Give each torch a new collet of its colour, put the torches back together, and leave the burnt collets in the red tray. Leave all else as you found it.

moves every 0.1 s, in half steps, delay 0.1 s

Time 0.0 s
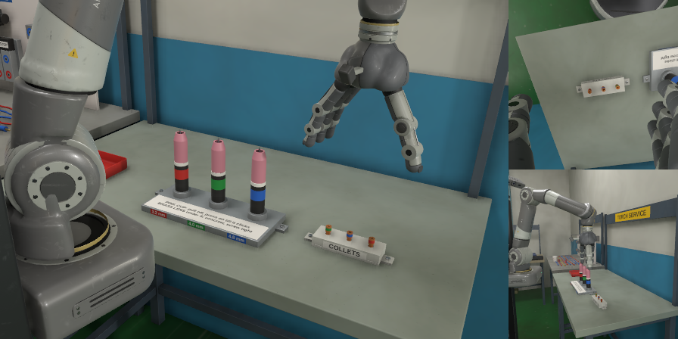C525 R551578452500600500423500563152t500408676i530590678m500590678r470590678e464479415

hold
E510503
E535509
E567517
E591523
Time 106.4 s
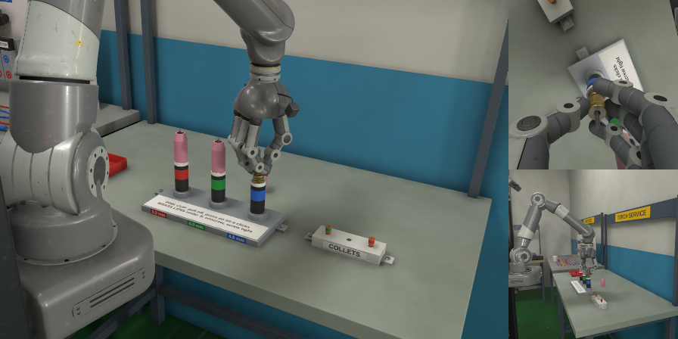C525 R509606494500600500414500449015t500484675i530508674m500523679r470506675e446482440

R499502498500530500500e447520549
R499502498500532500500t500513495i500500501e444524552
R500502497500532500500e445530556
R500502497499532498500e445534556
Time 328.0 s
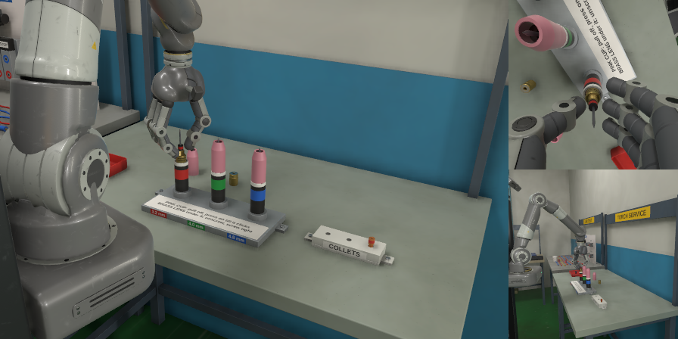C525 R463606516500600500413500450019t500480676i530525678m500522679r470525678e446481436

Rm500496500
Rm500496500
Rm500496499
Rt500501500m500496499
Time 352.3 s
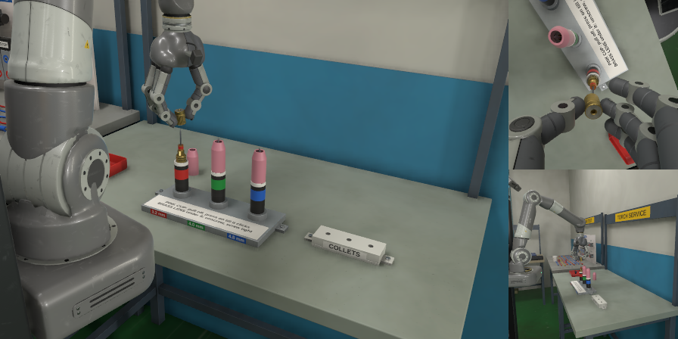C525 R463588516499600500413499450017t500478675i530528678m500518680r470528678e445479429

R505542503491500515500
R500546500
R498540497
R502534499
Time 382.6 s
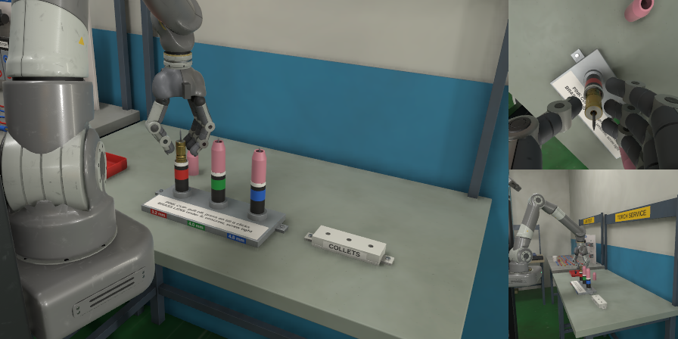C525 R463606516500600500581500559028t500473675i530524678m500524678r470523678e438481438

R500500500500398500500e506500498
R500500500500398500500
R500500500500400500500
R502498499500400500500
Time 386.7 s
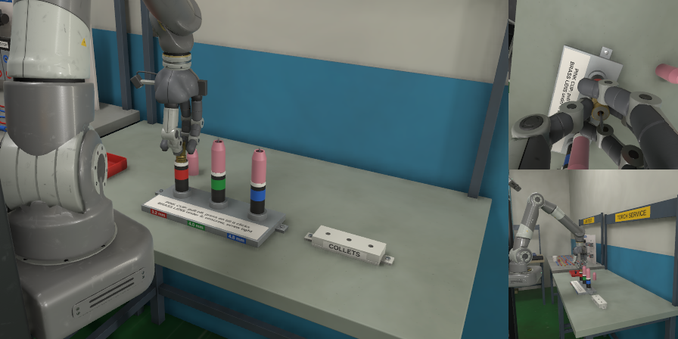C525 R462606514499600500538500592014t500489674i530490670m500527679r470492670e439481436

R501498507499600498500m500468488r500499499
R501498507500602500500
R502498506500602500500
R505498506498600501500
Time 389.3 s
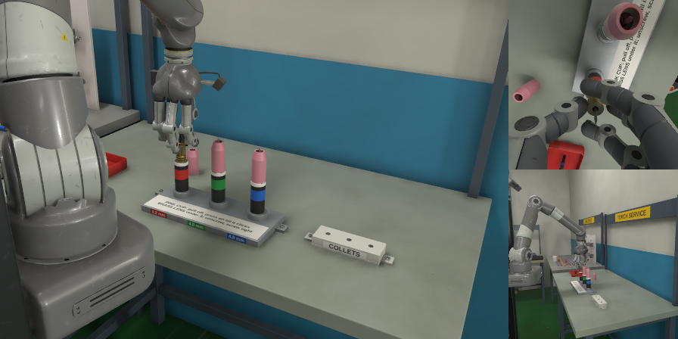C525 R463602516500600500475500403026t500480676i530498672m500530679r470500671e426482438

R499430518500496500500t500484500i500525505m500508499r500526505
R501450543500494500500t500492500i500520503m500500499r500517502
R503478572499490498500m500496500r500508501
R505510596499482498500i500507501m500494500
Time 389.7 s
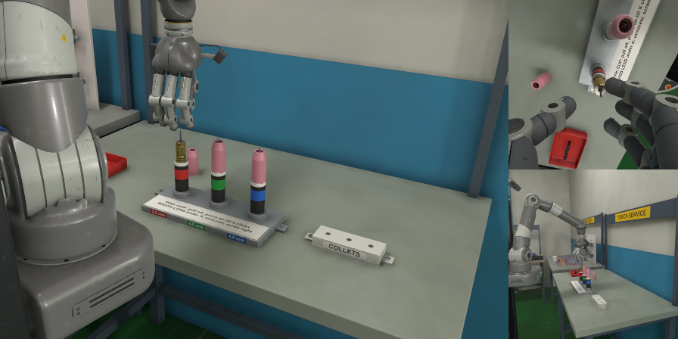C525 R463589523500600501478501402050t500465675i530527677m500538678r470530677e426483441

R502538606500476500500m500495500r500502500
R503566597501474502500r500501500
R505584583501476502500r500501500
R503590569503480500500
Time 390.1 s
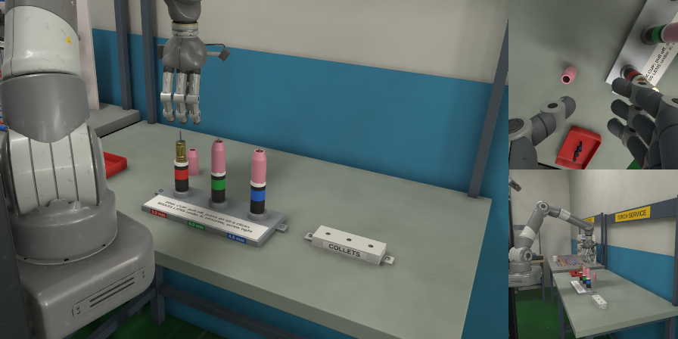C525 R464599544500600499495499400045t500465675i530532678m500533678r470532678e424497464

R502584554503484500500
R502566532
R500544513
R498520501
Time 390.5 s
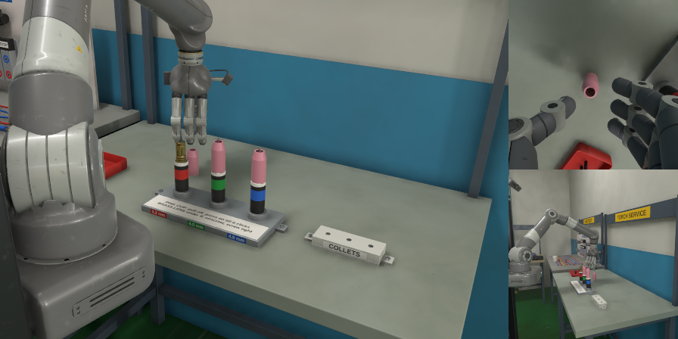C525 R464615554500600499504499400045t500465675i530532678m500533678r470532678e425506474

hold
hold
hold
R501518502
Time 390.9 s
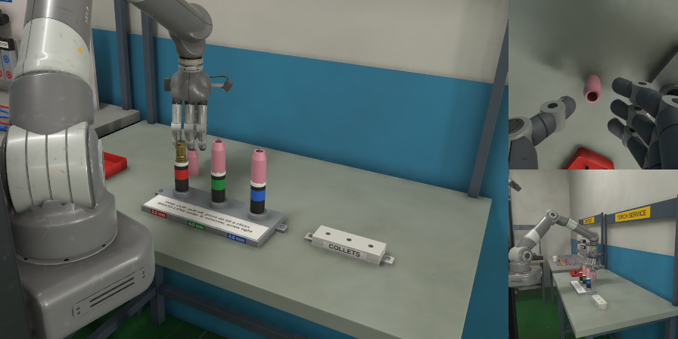C525 R464617554500600500504500400045t500465675i530532678m500533678r470532678e425506474

R501536502
R503548500
R503550500
R502548499
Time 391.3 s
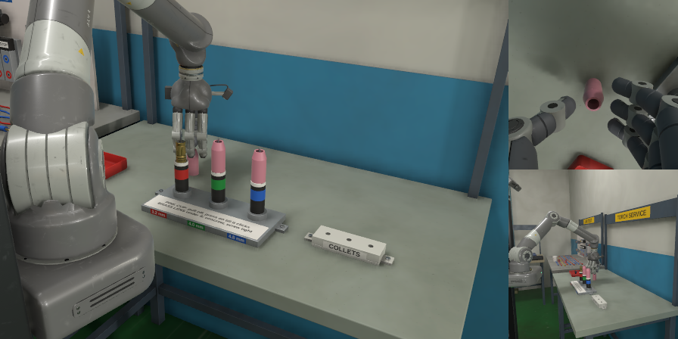C525 R464625554500600500504500400045t500465675i530532678m500533678r470532678e425510477

R500540500
R499522498
hold
hold
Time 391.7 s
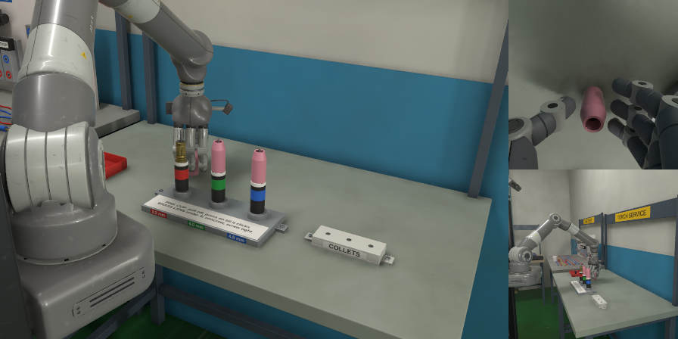C525 R464632554500600500504500400045t500465675i530532678m500533678r470532678e425512479

hold
Rt500506501m500496501
Rm500497501
Rt500507500m500497501
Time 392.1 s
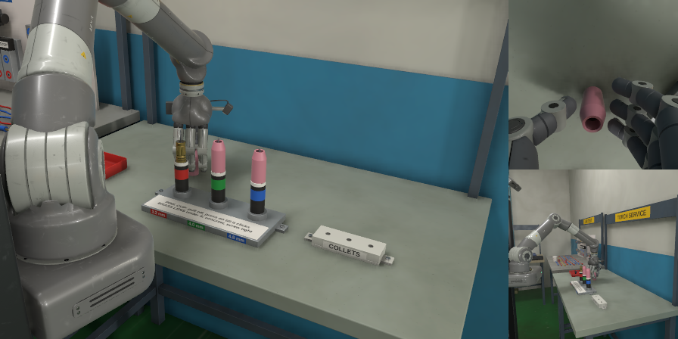C525 R464632554500600500504500400039t500469676i530532678m500531679r470532678e425512479

Rm500497501
Rt500503500m500496501
Rm500496500
R500500500m500495499
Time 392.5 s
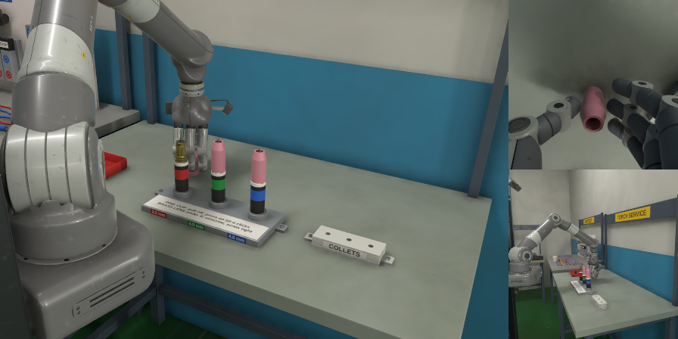C525 R464632554500600500504500400032t500472676i530532678m500528680r470532678e425512479

Rm500494499
Rt500501500
Rm500495500
Rt500502499
Rt500503499
R500496500t500504499
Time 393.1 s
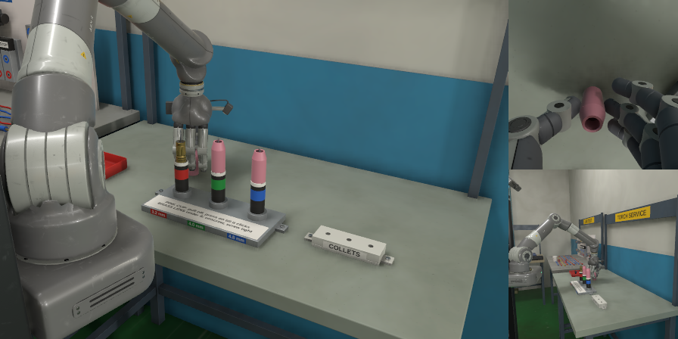C525 R464632554500600500504500400028t500472676i530532678m500523680r470532678e425512479

R500482500t500505499
R500462497
R500436487
R499416476
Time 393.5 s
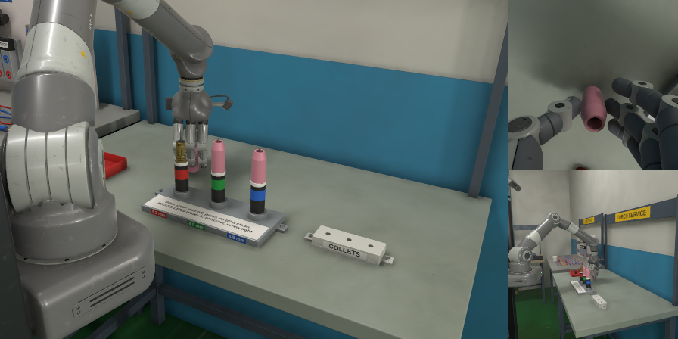C525 R464626554500600500504500400027t500474676i530532678m500524681r470532678e425508475

R500404462
R499402450
R498400446
R498402443
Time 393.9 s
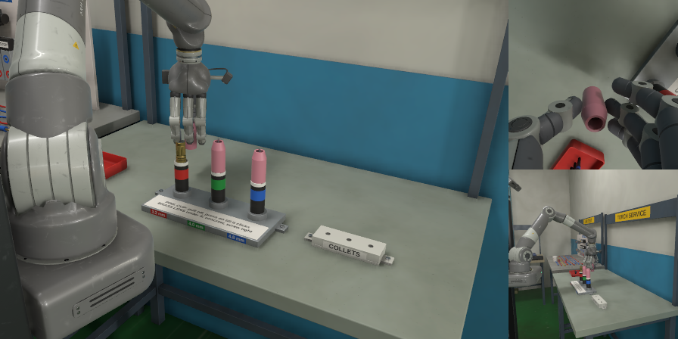C525 R464605545500600501504501400027t500474676i530532678m500524681r470532678e425494461

R499408434
R499420424
R498444417
R498470414
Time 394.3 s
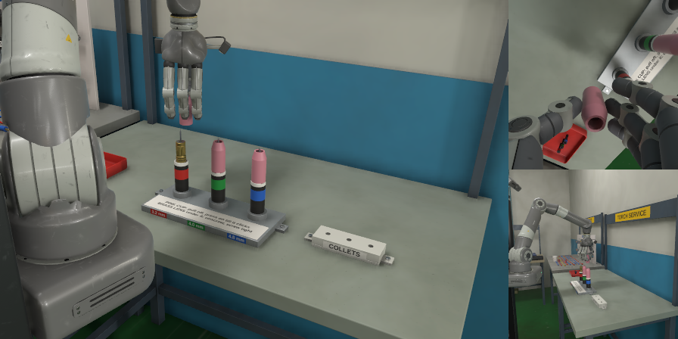C525 R463586530500600501504501400027t500474676i530532678m500524681r470532678e428483441

R498490430
R497498451
R499500476
hold
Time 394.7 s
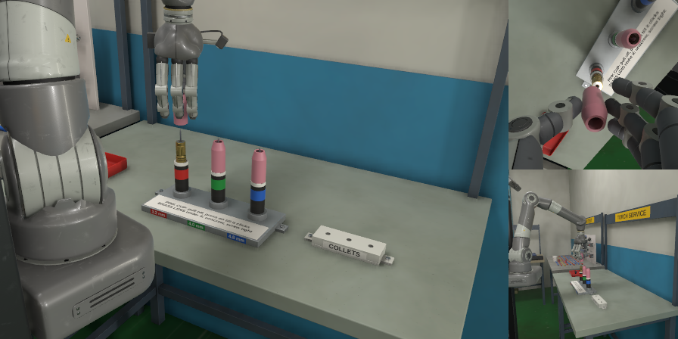C525 R463584517500600501504501400027t500474676i530532678m500525681r470532678e432479430

hold
hold
R501516502492500499500
R500536503487500500500
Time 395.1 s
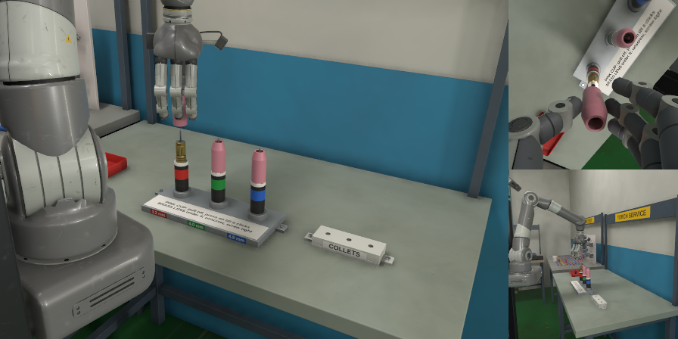C525 R463584516500600499504499400027t500474676i530532678m500525681r470532678e431479432

R499550506492500499500
R498554501
R500550497
R502546499
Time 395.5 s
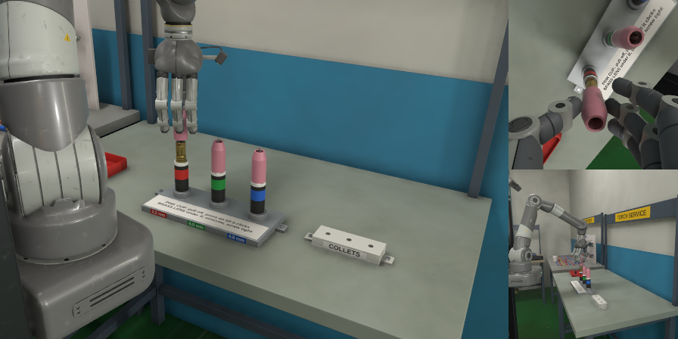C525 R463595516500600494504494400027t500474676i530532678m500525681r470532678e428483440

R500538500
R500532500
R500526500
R499520498
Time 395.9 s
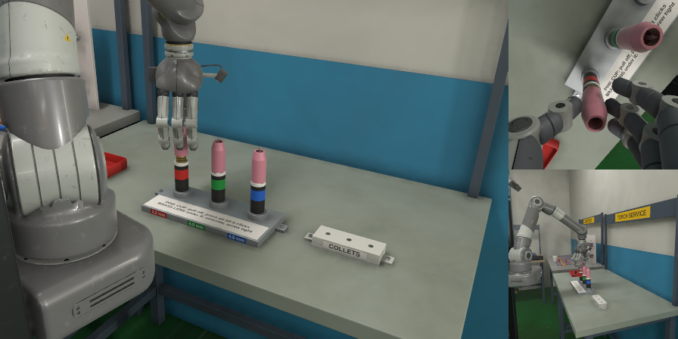C525 R463603517500600494504494400027t500474676i530532678m500525681r470532678e427484443

R499510498
R500502500
hold
hold
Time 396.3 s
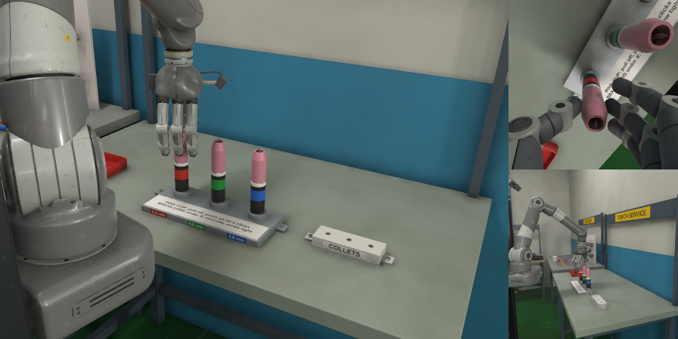C525 R463606516500600494504494400027t500474676i530532678m500525681r470532678e426485445

Rt500499500m500496499
Rm500499500
Ri500501500m500501500r500501500
Rt500499500i500503500m500502500r500503500
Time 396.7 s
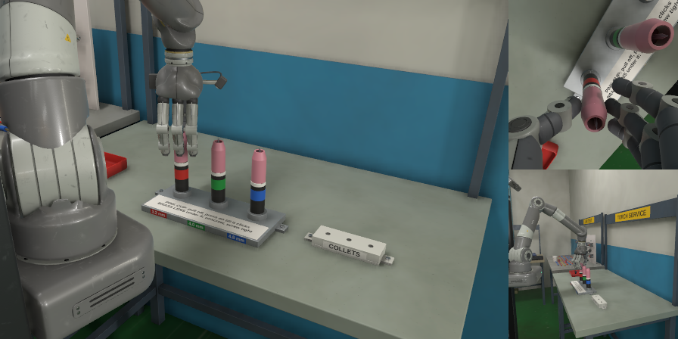C525 R463606516500600494504494400029t500473676i530532678m500525681r470532678e427485445

Rt500497500i500504500m500504500r500504500
Rt500495500i500505500m500505500r500505500
Rt500493500i500503500m500509498
Ri500499500m500506498r500500501
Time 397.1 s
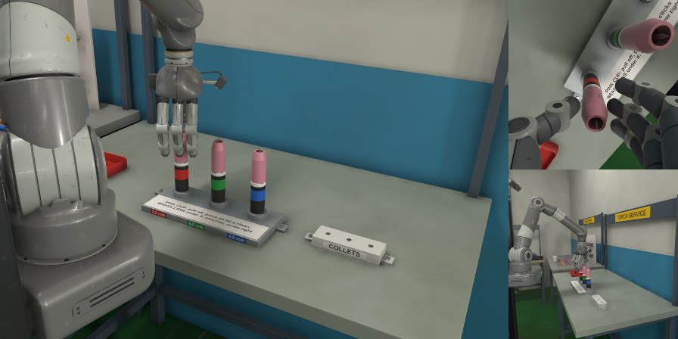C525 R463606517500600494504494400039t500469676i530537678m500531680r470537678e427485445

R499500498t500505500i500495500m500489498r500496500
R489500499t500506500m500492499r500495500
R480500498501498502500i500495500m500493499r500495500
R484500500t500506500i500495500m500494500r500495500
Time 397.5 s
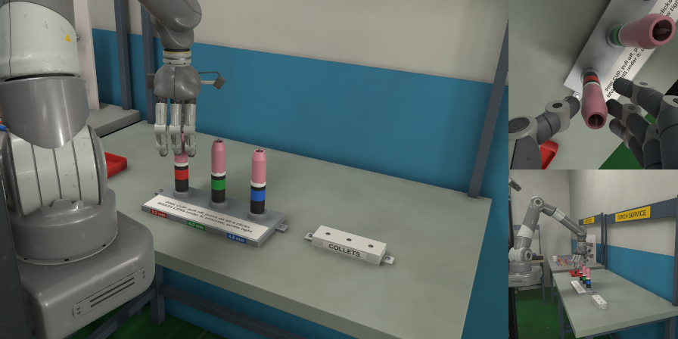C525 R461606516500600494504494400031t500471676i530533678m500525679r470534678e426485444

R494500499502498499500t500505500i500495500m500494500r500495500
R500500500t500506500i500495500m500494500r500495500
Rt500505500i500495500m500500499r500495500
R501500502501500502500t500501500i500495500r500495500
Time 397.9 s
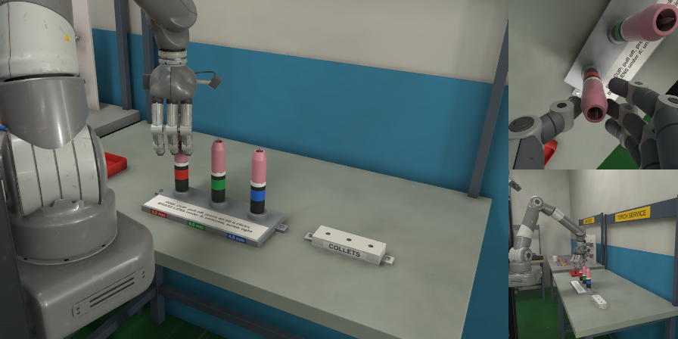C525 R460606516501600495506495400022t500477676i530526678m500522679r470527678e426484443

R501500502503498500500i500495500r500495500
R500500500503498500500i500495500r500495500
Ri500495500m500499500r500495500
Ri500495500r500495500
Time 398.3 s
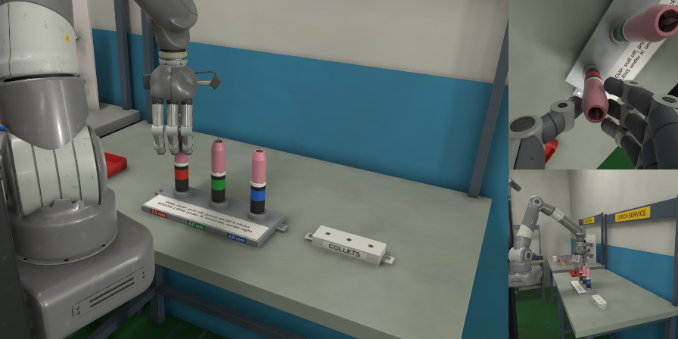C525 R460606517500600497507497400024t500476676i530520678m500523678r470521678e427484442

R500500500503498500500i500495500r500495500
Ri500494500r500495500
R501500502i500499500r500495500
R500502503500498500500r500495500
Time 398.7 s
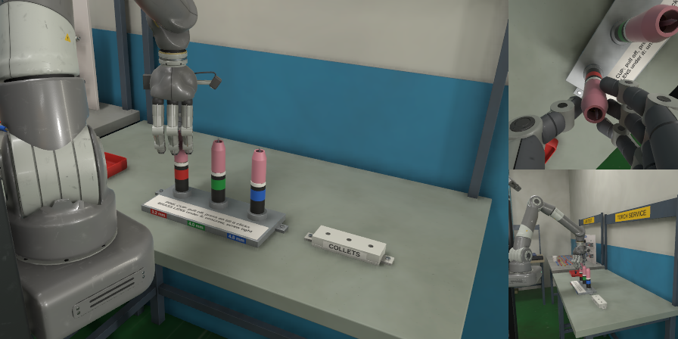C525 R460606517500600498507498400024t500476676i530516679m500524678r470515678e427483442

R500502503502498499500r500495500
R501500502503498500500r500495500
R500500503r500495500
R500502503t500508497i500495498m500495498r500497498
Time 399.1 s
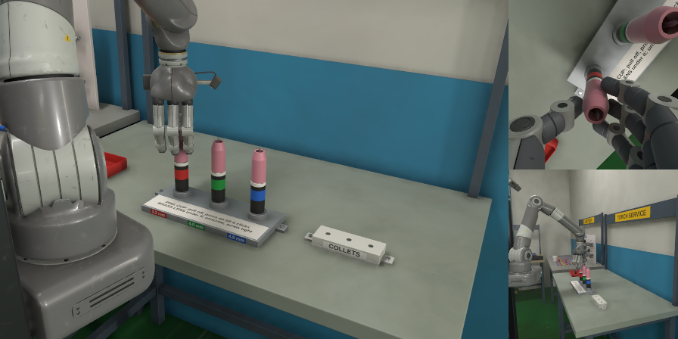C525 R460606517500600499509499400025t500476676i530518679m500525679r470509678e427483441

R500504503503498500500t500522491i500487495m500487496r500491495
R500506503t500533483i500480492m500480493r500486492
R498510501t500532482i500479491m500477491r500486493
R498516501t500530484i500477491m500475491
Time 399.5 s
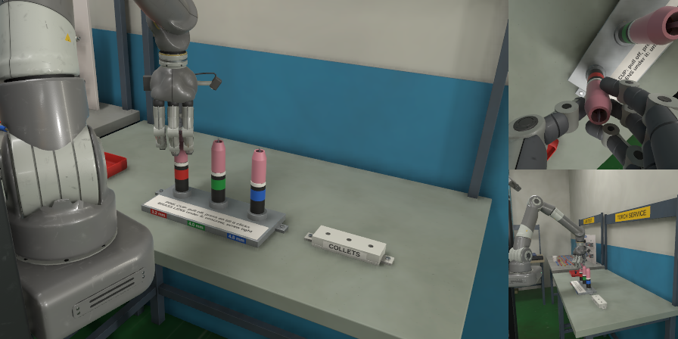C525 R460606517500600500509500400018t500484674i530517678m500525678r470498672e427483441

R500522500t500528485r500496499
R500526500i500477490r500499500
R500530500t500529484i500478491m500477492
R500532500
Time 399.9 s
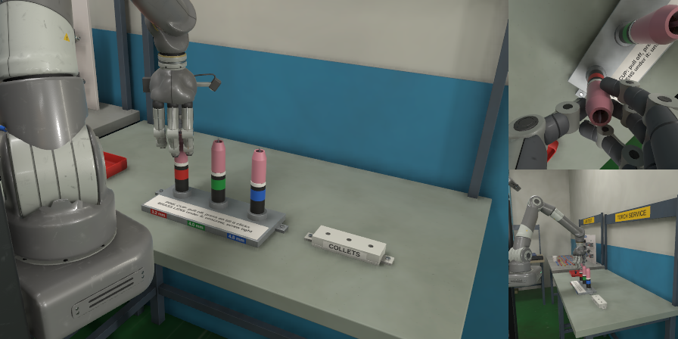C525 R460607517501600500509500400017t500485673i530517678m500525678r470493670e427484442

R500534500
hold
hold
hold
R500520497
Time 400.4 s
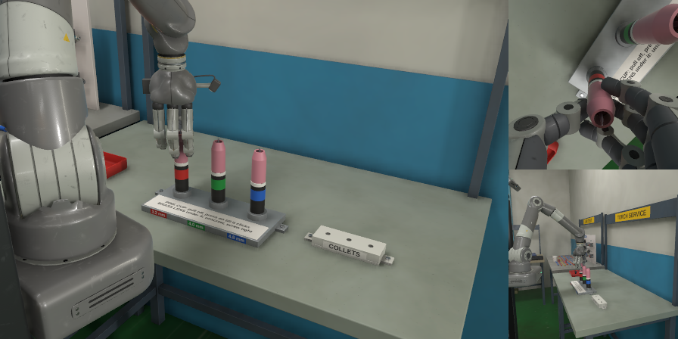C525 R460608518501600500509500400017t500487672i530518678m500527678r470493670e426484443

R500508497
R500500497
R500492497
R500492497
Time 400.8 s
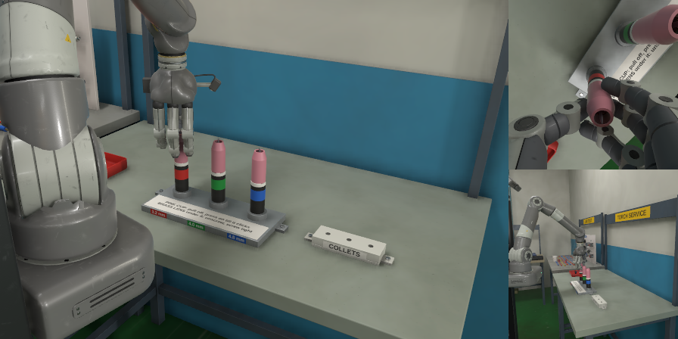C525 R460607518501600500509499400017t500486672i530518678m500526679r470493670e427484442

hold
hold
Rt500515493i500488496m500487496
R500494497500502500500t500501500i500499500m500499500
Rt500499500i500501500m500501500r500502500
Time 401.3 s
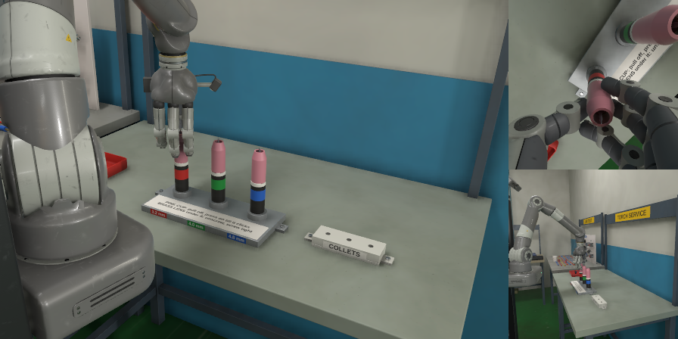C525 R460607517500600500510500400018t500486673i530518679m500526679r470493670e427483442

Rt500498499i500503499m500503499r500503500
R499496498500502500500t500498499i500504499m500504499r500505500
Rt500492500i500508499m500507499r500516503
R501498494t500482502i500514500m500510500r500524506
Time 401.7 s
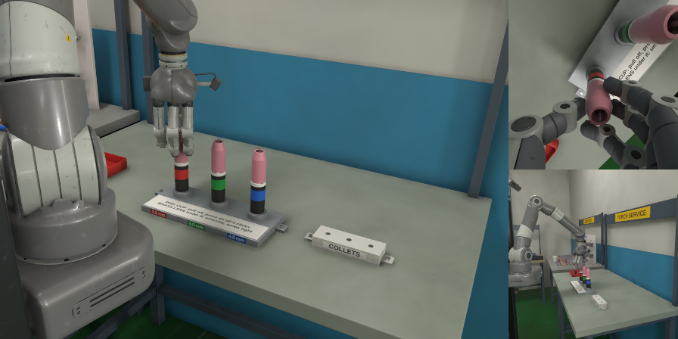C525 R460606517500600500508500400025t500481673i530521678m500529678r470495670e427483441

R503498490i500512500m500505500r500526507
Rt500490502i500506500m500499500r500523505
Rt500497501i500501500m500496500r500515503
Ri500499500r500509501
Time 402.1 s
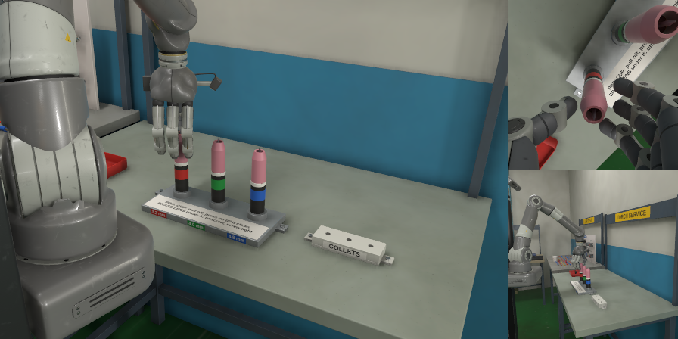C525 R460606516500600500508500400047t500466675i530534678m500536678r470523677e428483440

hold
R500496500t500496500i500503500m500503500r500506500
R500480500t500492500i500507500m500507500r500509500
R500460500m500507500
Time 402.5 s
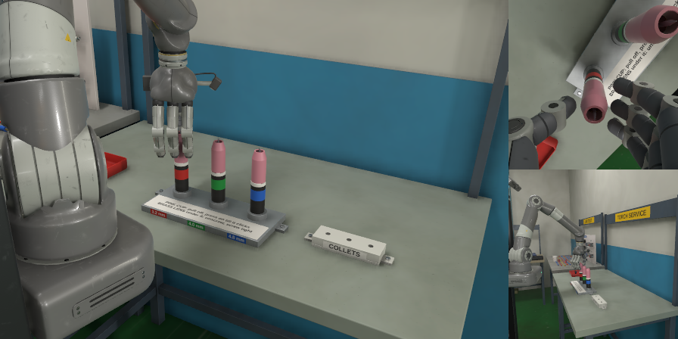C525 R460606516500600500508500400045t500465676i530534678m500534678r470533678e428483440

R500436497
R499420493
R494410479
R490406465t500499500
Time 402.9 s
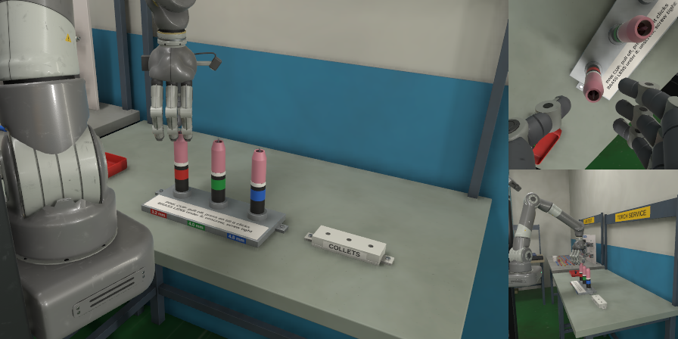C525 R460590515500600500508500400059t500458676i530540678m500540678r470540678e432478428

R487408454
R487414452
R489434460
R492456473
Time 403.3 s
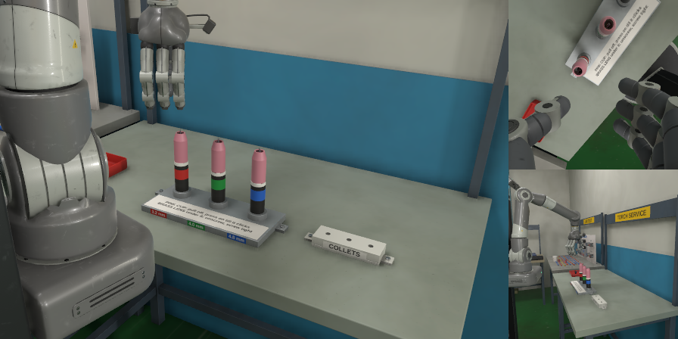C525 R457571505500600501508501400059t500458676i530540678m500540678r470540678e443475409

R494480487
hold
hold
hold
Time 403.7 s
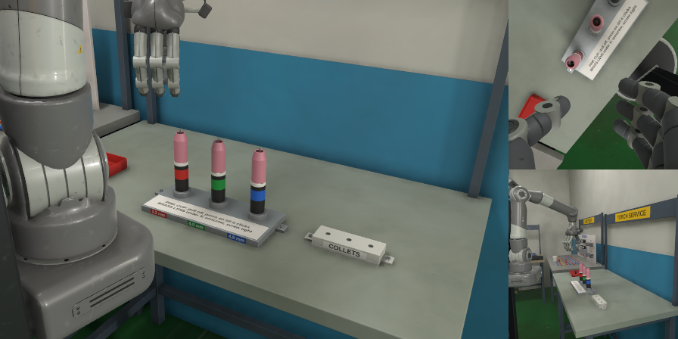C525 R456567503500600500508500400059t500458676i530540678m500540678r470540678e444475407

R500500500
hold
hold
hold
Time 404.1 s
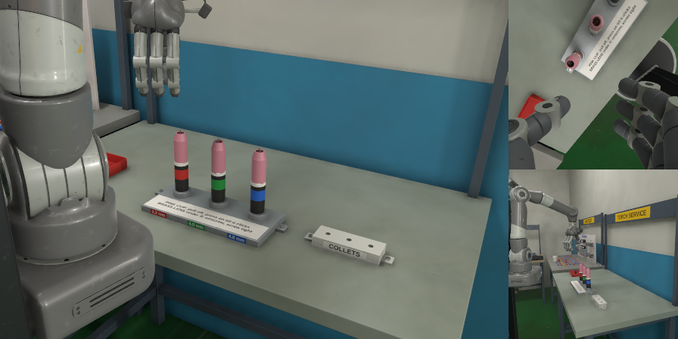C525 R456567503500600500508500400059t500458676i530540678m500540678r470540678e444475407

hold
hold
hold
hold
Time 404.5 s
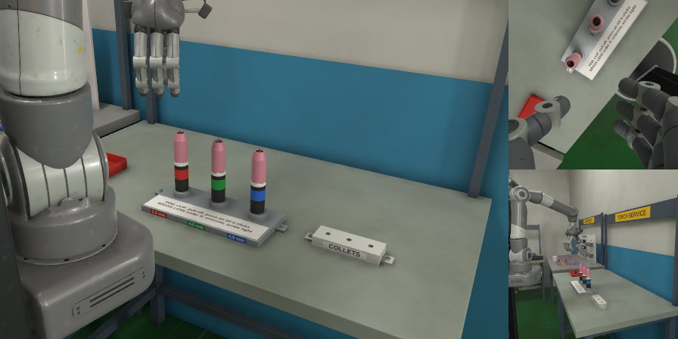C525 R456567503500600500508500400059t500458676i530540678m500540678r470540678e444475407

done
